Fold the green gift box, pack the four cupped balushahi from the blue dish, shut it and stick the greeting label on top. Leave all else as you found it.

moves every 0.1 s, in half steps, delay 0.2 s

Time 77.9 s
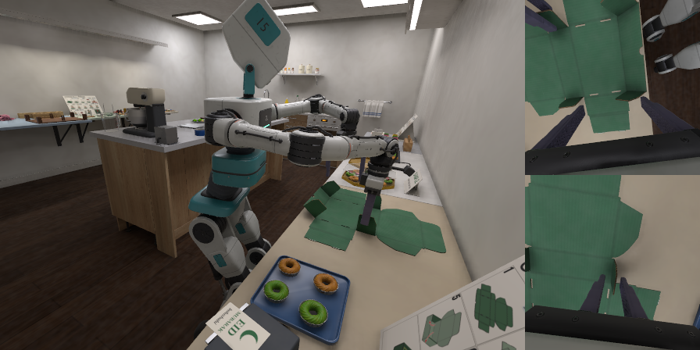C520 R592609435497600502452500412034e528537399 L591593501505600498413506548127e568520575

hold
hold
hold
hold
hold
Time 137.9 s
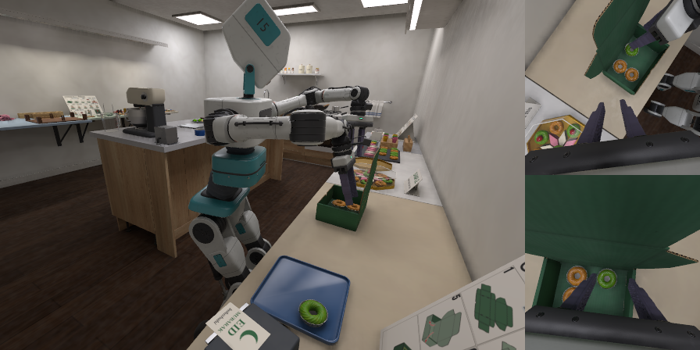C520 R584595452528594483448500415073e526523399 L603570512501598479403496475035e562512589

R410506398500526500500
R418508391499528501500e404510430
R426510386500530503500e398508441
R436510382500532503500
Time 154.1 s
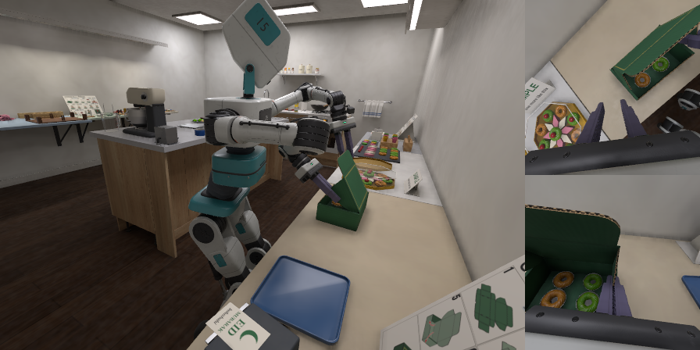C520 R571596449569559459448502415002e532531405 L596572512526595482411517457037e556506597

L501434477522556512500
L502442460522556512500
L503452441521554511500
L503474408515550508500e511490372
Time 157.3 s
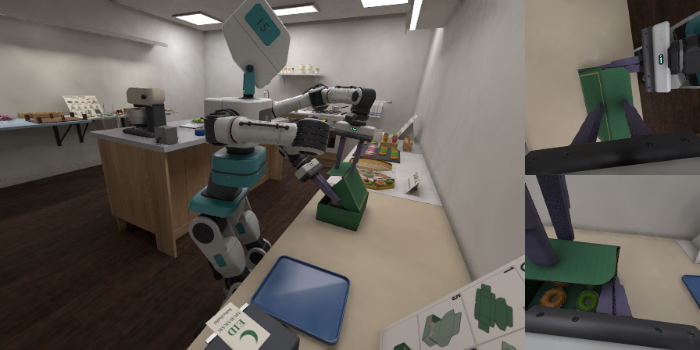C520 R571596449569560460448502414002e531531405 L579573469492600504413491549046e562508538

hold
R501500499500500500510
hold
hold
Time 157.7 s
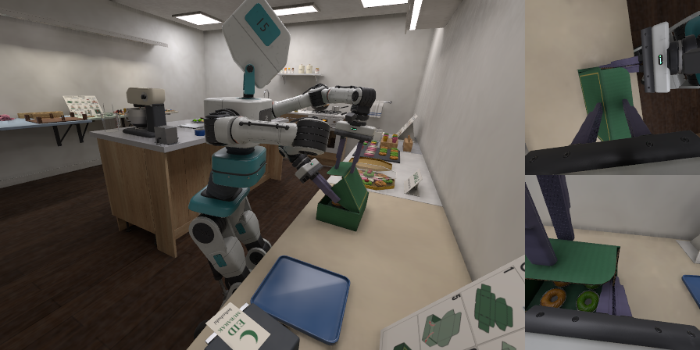C520 R571596449569560460448502414002e531531405 L579573469492600504414491549046e562508538

hold
R494502503501502504500
R471504516510500518500e496474496
R448504517518500532500e483464475
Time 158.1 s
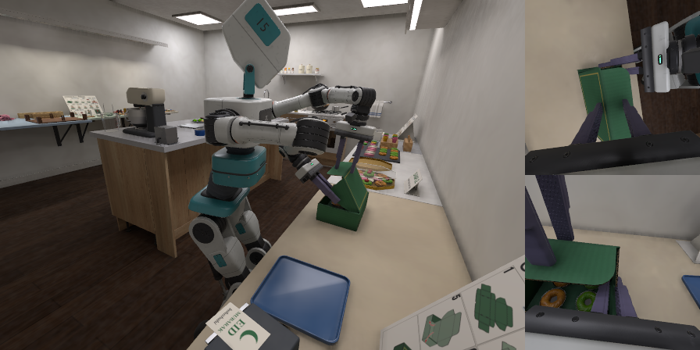C520 R571596448569560460448502415013e531531405 L579573468492600504414491549046e562508538

R443496484519500536500e453470442
R454490452518500535500
R477486451521494524500
R495488462523490514500e404510412
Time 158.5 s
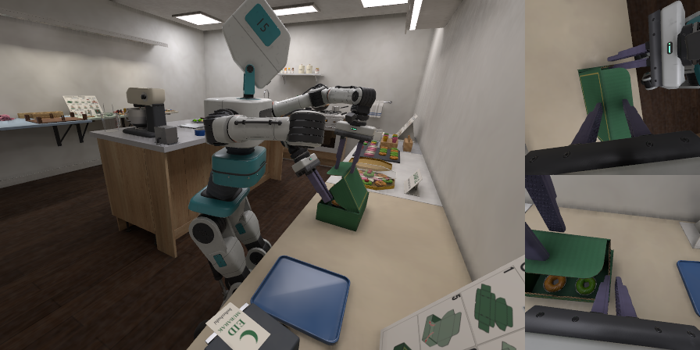C520 R561596447553578468448500415012e527525399 L579573469492600504414491549046e562509538

R504488466524488508500
R512490465525488510508
R537490458535488512500
R563490454543488515520
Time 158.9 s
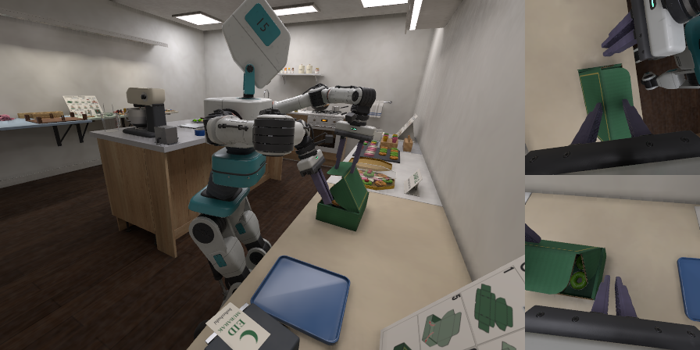C520 R560593439546588486454510412012e506526379 L579573469492600504414491549046e562508538

R566492459538492515500
R557498470528496513500
R552500477523496514500
R552502480523496514518
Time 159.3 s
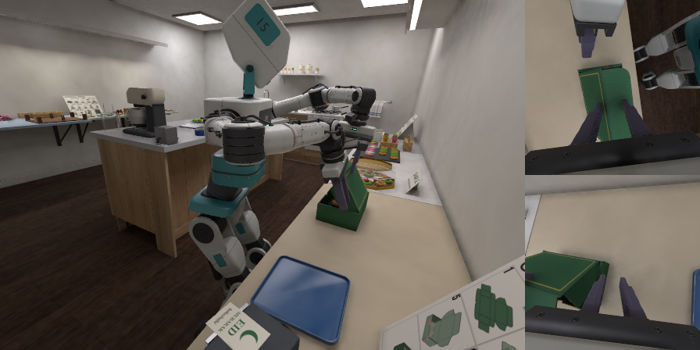C520 R572591430536592514458529414032e491529372 L578573468492600504414491549046e562508538

R551508494518498511500
R551514508515498508500e546506521
R552514515514498509500
R553518522512500508517
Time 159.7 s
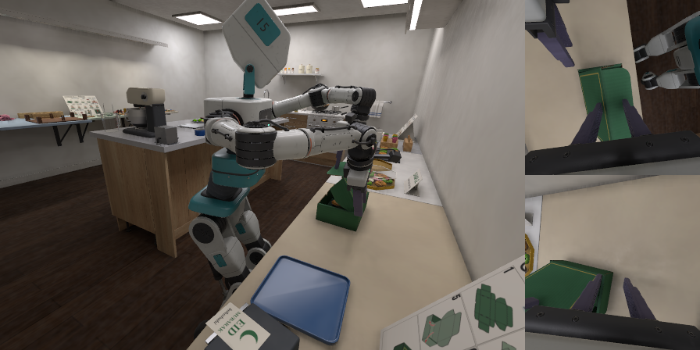C520 R583592428526592529456538419050e497531374 L578573468492600504414491549046e562508538

R557532551507500505500
R558548579503500500513
R554562589e564524553
R540564574e556522549
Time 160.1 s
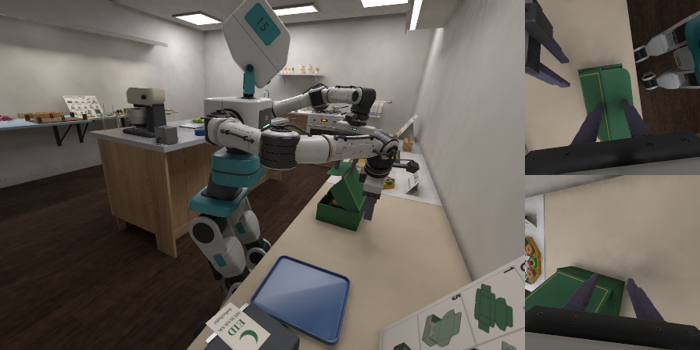C520 R595598436520591537455542421077e510534381 L578573468492600504414491549046e562508538

R522540542
R506512513
hold
hold
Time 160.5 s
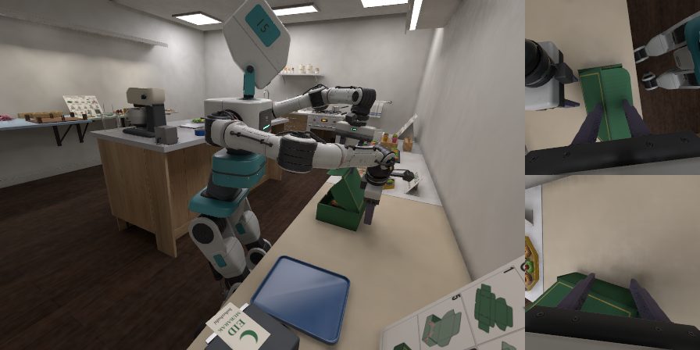C520 R602608449521591537455542421081e521538391 L579574468492600504414491549046e562509538

hold
R493506504 L506500497
R484508509 L509498495
R482508510500498500500
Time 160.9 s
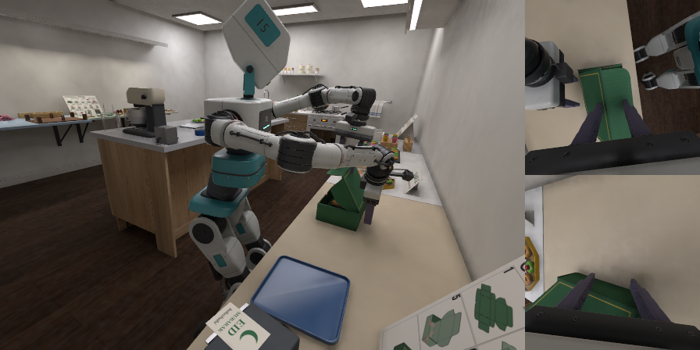C520 R602608449521591537455543421081e521538391 L579573468492600504414491549046e562509538

R487504509 L501504499
R491502505 L501520499499500496500
L501538499496500493493
L499546501492500488500
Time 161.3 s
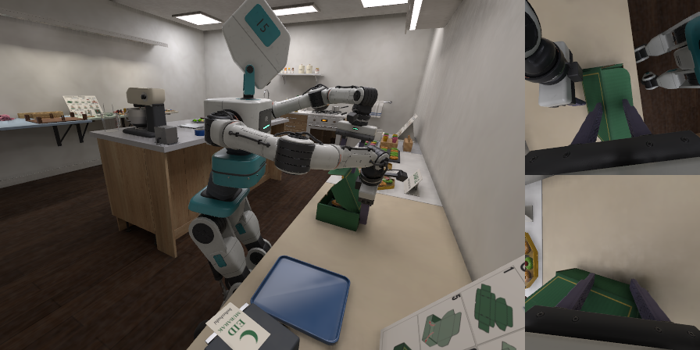C520 R599609451521590537456543421081e520539390 L579573468492600504413491549046e562509537

L496546504488500481500e512492543
L490544507486498472500
L488540508483498469500
L487536509480500469500
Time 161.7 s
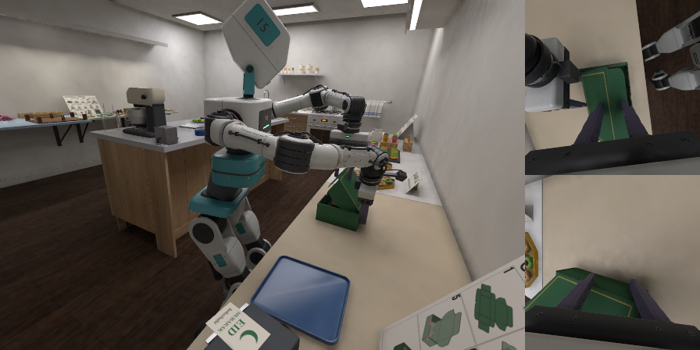C520 R599609451521590537456543421081e519539390 L578582468504600498413504549040e564509543

L487536509482500468500
L488538508483500469500
L488536508484500471500
L488536508486500475500e496492498
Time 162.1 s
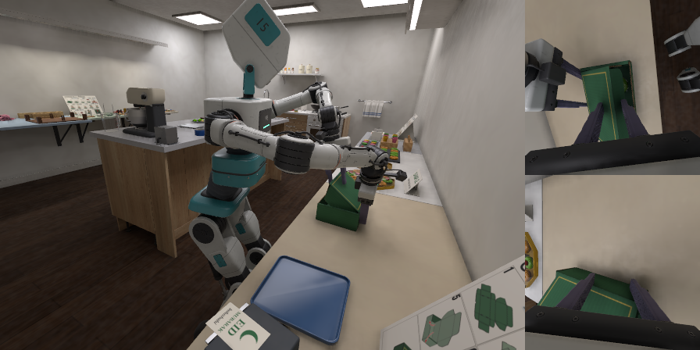C520 R599609451521591537456543421081e519539390 L575589470527595485417531547040e564505552

L488536508489500485505e499500493
L488528508503500506500
L488518508514500525514
L490512507518500532500
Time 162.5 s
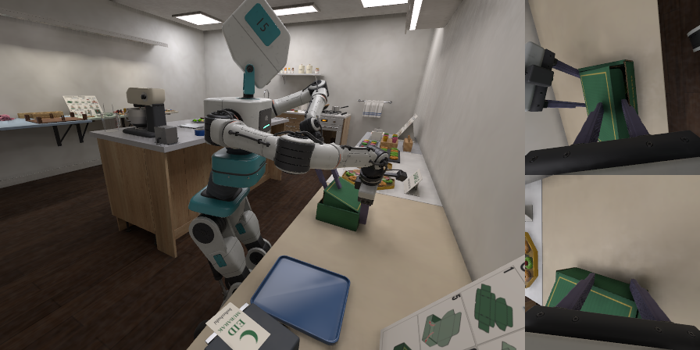C520 R599609451521591537456542421081e519538390 L572596472541588476423548543042e563503553

R500500500 L490512507518500532500
L488514505518500532500
L488520505518500532500
L490524504516500526500
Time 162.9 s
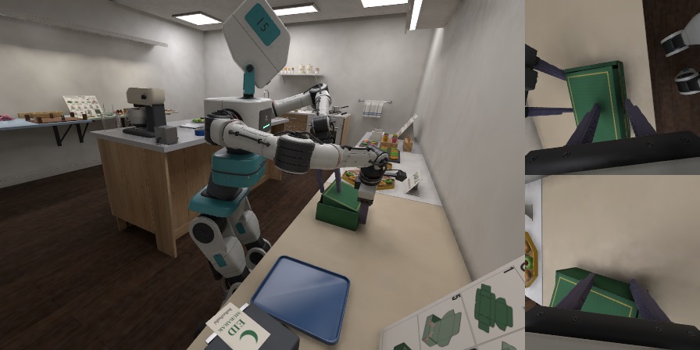C520 R598609451521591537456542421081e519538390 L570598473521597488415524548056e565507552

L494526503512502519500
L496518501505502512500
L497508500501500504500
hold
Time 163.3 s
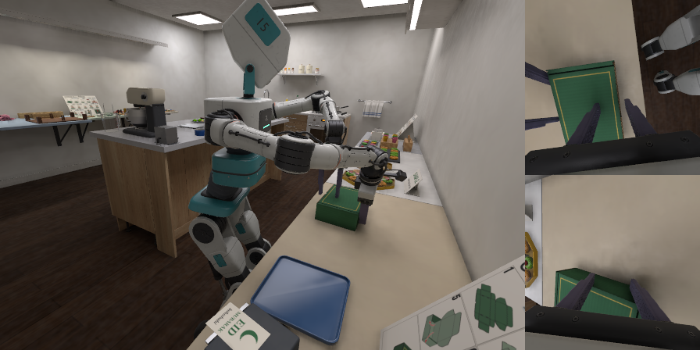C520 R598609451521591537456542421081e519538390 L569603474504600498413504549056e566514548

hold
R502472485500502500484 L499478501e496484501
R500442470500502500460 L503454506500500500479e494472511
R482416459499502499460 L516440526500500500500e496468534
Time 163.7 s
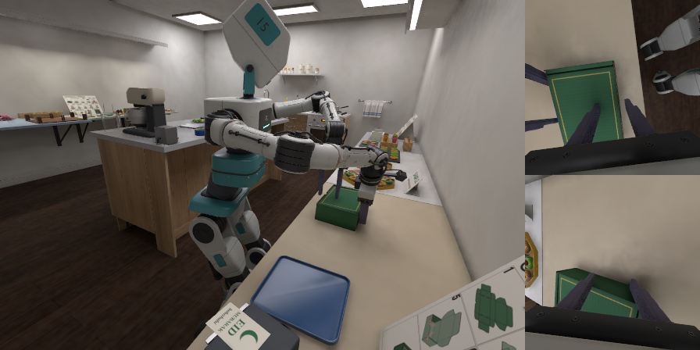C520 R598609451521591537455542421081e519538390 L569603474503600498413503549056e567515547

R460414458499500499460 L530440551500500500460e499472558
R432428464495500494472 L541440566500500500460e499478571
R408450473493500490500 L539446567501500501461e497482568
R393468481492500488500 L523468544e495486539
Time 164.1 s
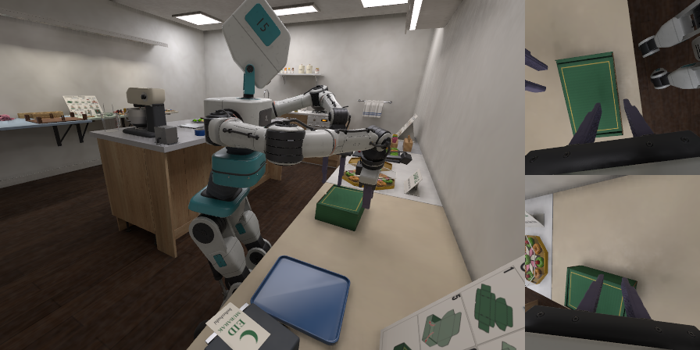C520 R593592442523591535455542421041e513531384 L573590482503600498413504549039e566509555

R396480486492498488500
R435490494495498491500
R477498499
L503502500500500500500
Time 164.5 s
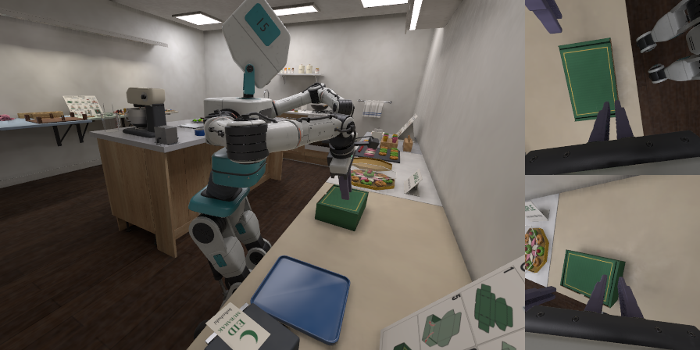C520 R572585438532590530460542419026e493528372 L577585489503600498413503549012e565506564

hold
B499500499
B494500491
B484500475
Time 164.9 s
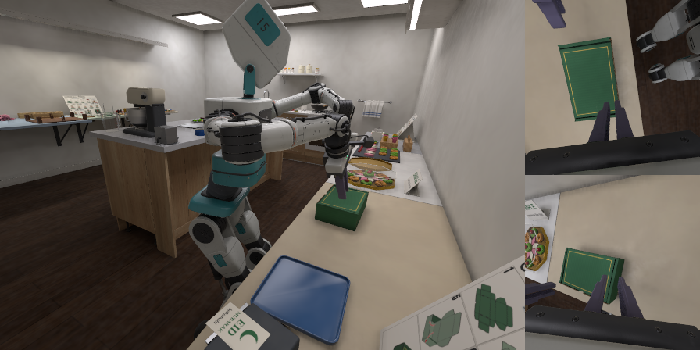C520 R571585438533590530460542419026e490528371 L578585489503600498413503549012e565506564

R496498498 B473501458
L494496497 B464502445
B458502437
B457502435
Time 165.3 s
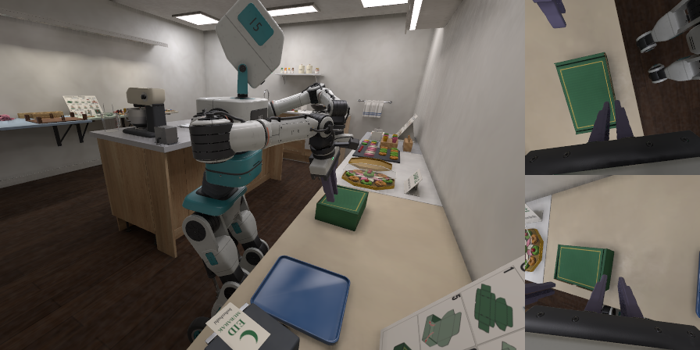C520 R556585431535590527453542422026e475528372 L568585481502600498418503557012e563506559

R499500499 B459502438
B464502446
R501502501 B473502458
B484501474
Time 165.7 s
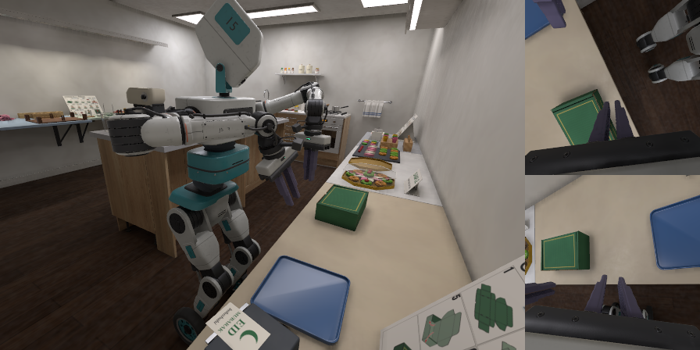C520 R522585421540590520439542433026e431528378 L543585468502600498430503572012e553506545

R506502500
R506502500 L504502502
hold
hold
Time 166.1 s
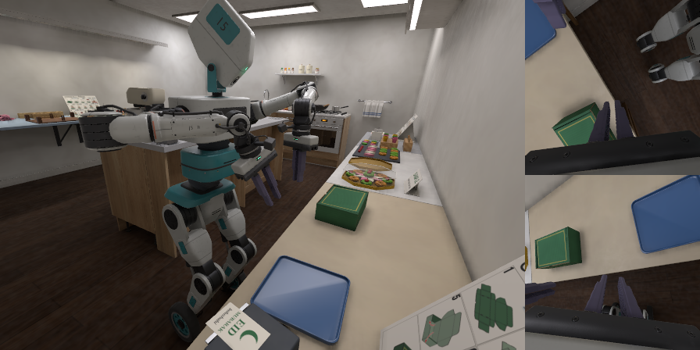C520 R511585420541590517435542437026e412528384 L535585465502600498435503576012e549506539

hold
hold
hold
R490488468485496498500 L541500509500494500500
R479478435470492497500 L581500518501488501500
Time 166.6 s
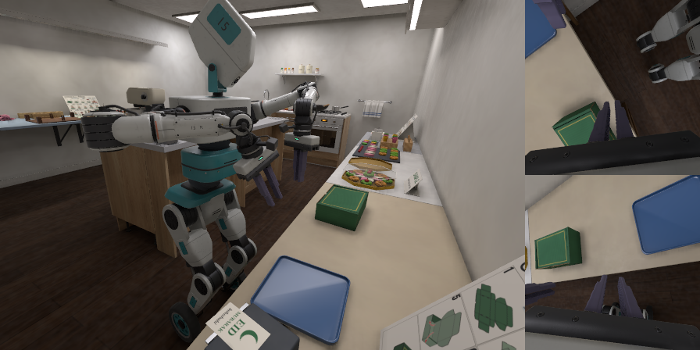C520 R512585420541590517435542437026e413528384 L536585465502600497435503576012e549506540

R477474424465490497500 L597502523501484501500
R477476424465488497500 L595502522501484501500
R475476425465488497500 L595500522500486500500e507508520
R475478425463490498500 L597500523500486500500
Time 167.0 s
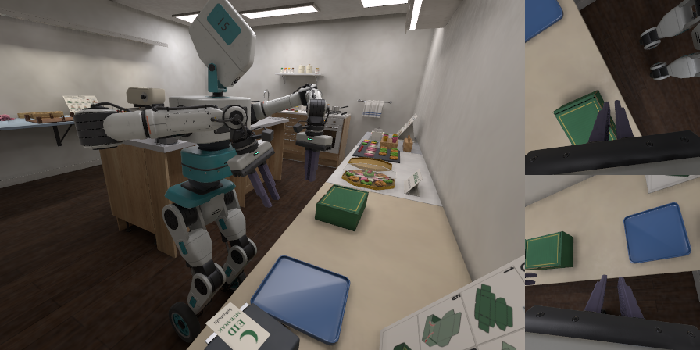C520 R509581409542591504439531427026e408527384 L549585468501600498429502571012e551509544

R475480428463490501500 L595500522501486499500
R477480429465490500500 L595502522501484499500
R478482431465490500500 L595500522501484499500
R476484432463490501500e469502507 L595500522500486500500
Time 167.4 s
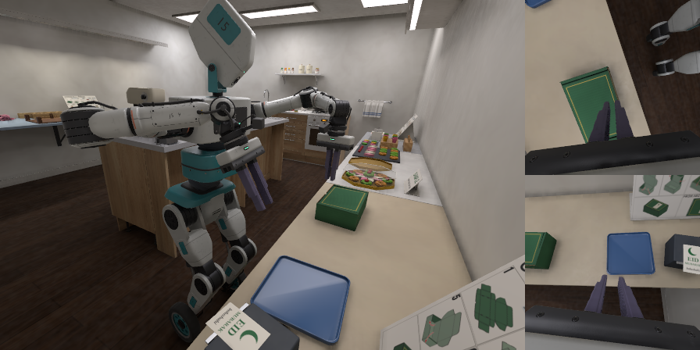C520 R503576392544588483446511416026e401527385 L570585474501600499422501563012e553512547

R476486435464488502500e467502508 L595500522501486501500
R478488437466488504500e467504508 L588500520501486499500
R476492438464490505500 L553502511
R476492441464490505500 L518502502500498497500
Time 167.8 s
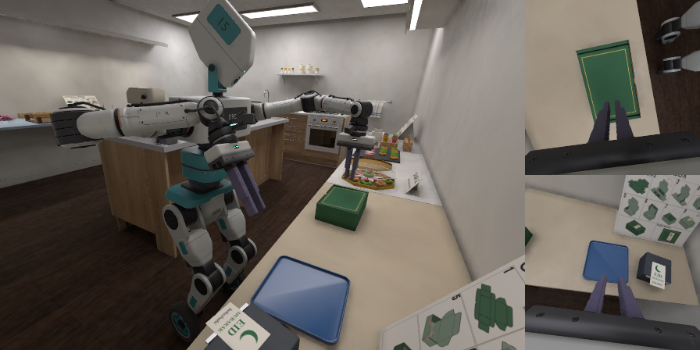C520 R498572377547581464454488412026e394528387 L591585479499600500415499553012e554516544

R476494444464488505500
R477496445466486504500
R477500448466486507500
R477502451466488507500
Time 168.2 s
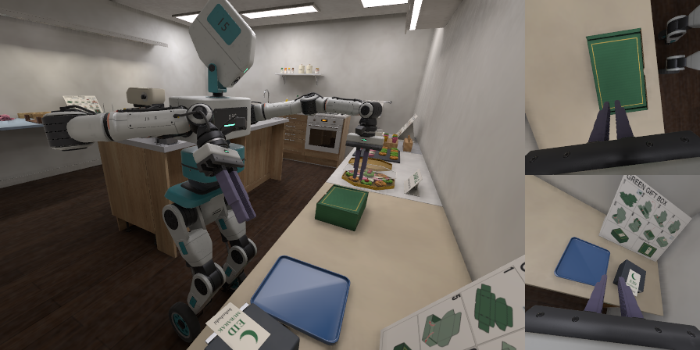C520 R494571364548571448462463415026e387530389 L598585480500600500414500550012e553518541

R478506455467486508500
R479508457467486508500
R479512459467486508500
R479516465468484510500
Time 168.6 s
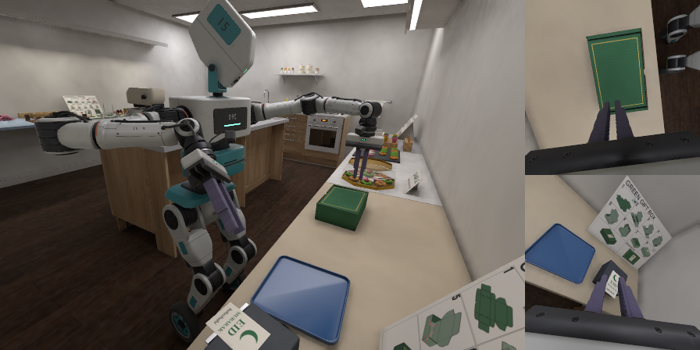C520 R489571353551559437474441424026e379534392 L598585480500600500414500550012e553518541

R479518468468482510500
R480522469468482510500
R481526474470482511500
R483530478473482511500
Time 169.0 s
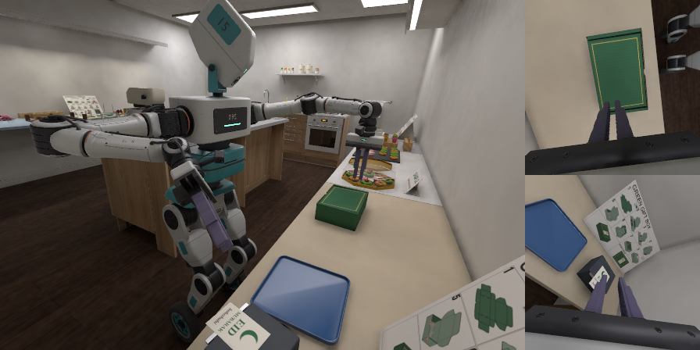C520 R484574345555546431487422438026e372536396 L598585480500600500414500550012e553518541

R483534481473480511500
R485540487473478511500
R485544489474476513500
R486546494474476513500
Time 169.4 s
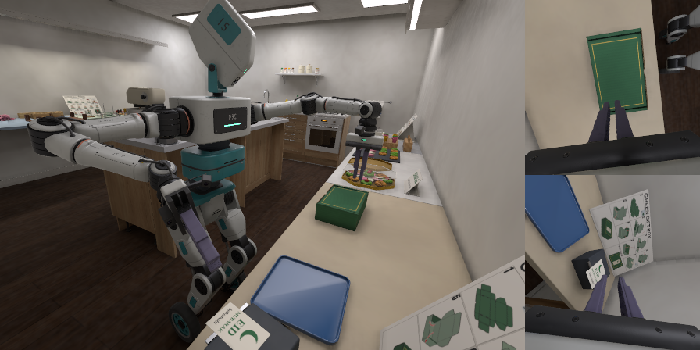C520 R481581340562535430502410456026e368536399 L598585480500600500414500550012e553518541

R486550499477474513500
R489552502480474513500
R493534504487484506500
hold
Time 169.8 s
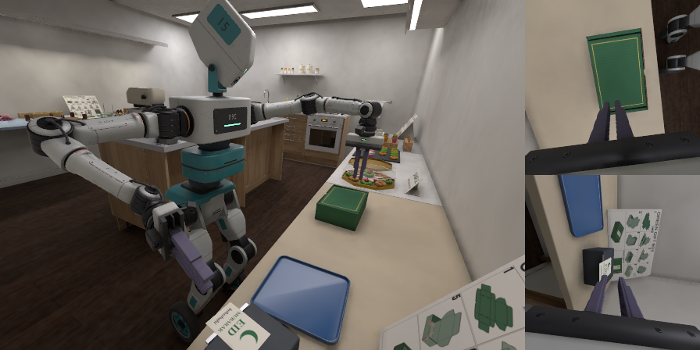C520 R478591339572529436517404476026e366537401 L598585480500600500414500550012e553518541

hold
R501498499
hold
hold
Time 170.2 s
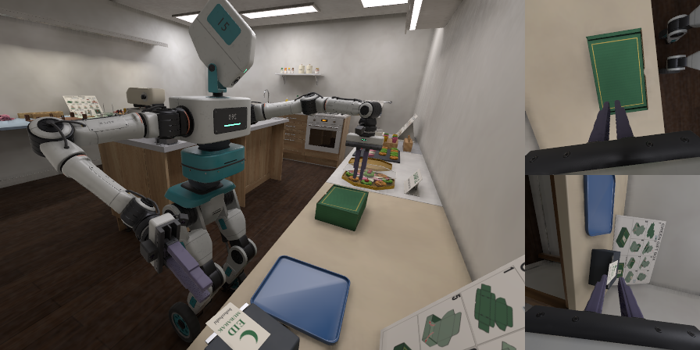C520 R477596339575527440521404483026e366537401 L598585480500600500414500550012e553518541

L501500499
hold
L501500499
hold
hold
